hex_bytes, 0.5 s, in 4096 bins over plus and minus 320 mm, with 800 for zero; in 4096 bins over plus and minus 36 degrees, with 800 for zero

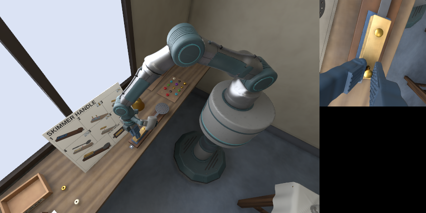R -88 797 370, 22 96 -15, 79 -26 -55, 12. Base. Camera 863, 4 81 59, 100 -5 0

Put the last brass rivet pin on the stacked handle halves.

7FE7F282D800800800E9F800800800
